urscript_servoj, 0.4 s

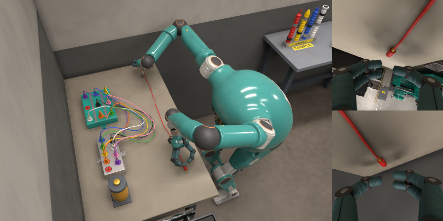R joints 139 110 -114 123 61 -107 58, 406 -559 46, -3 -74 -68, 94 -26 24, 20, tips 0 -19 129, 12 18 131, -12 18 131. L joints 152 43 -114 115 -67 102 -69, 407 182 41, -3 72 -69, -93 -27 -24, 20, tips 0 19 129, 12 -19 131, -12 -18 130. Torso joints 295. Base. Camera 708 741 1162, -22 -61 -76, -94 33 0
servoj([2.4319, 1.9285, -1.9886, 2.1541, 1.0661, -1.8754, 1.0153]) # right
rq_move(215) # right
set_thumb([0.000, -0.019, 0.129]) # right
set_index([0.012, 0.018, 0.131]) # right
set_middle([-0.012, 0.018, 0.131]) # right
servoj([2.6548, 0.7477, -1.9955, 2.0143, -1.1710, 1.7837, -1.2075]) # left
rq_move(215) # left
set_thumb([0.000, 0.019, 0.129]) # left
set_index([0.012, -0.019, 0.131]) # left
set_middle([-0.012, -0.018, 0.130]) # left
set_torso([0.295])
set_base([0.000, 0.000, 0.0000])

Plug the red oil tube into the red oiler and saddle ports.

servoj([2.4072, 1.9183, -2.0007, 2.1514, 1.0626, -1.8489, 1.0411]) # right
rq_move(214) # right
servoj([2.6353, 0.7357, -1.9982, 2.0096, -1.1867, 1.7707, -1.1970]) # left
set_thumb([0.000, 0.019, 0.130]) # left
